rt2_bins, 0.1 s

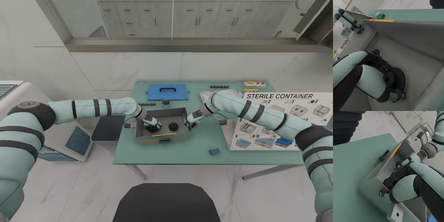R 435 -125 77, 0 0 -100, -12 99 0, 0, tips 13 34 104, 19 44 105, 3 45 105. L 457 78 17, 1 0 -100, 9 100 0, 48, tips 15 -8 105, 19 -68 106, 3 -69 105. Base. Head 0 44. Camera 141 0 579, 62 0 -78, 0 -100 0

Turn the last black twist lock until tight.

0 128 128 128 128 128 128 255 128 128 128 128 128 128 128 128 128 128 128 128 128 128 106 148 128 128 128 128 128 128 128 128 128 128 128 128 128 128
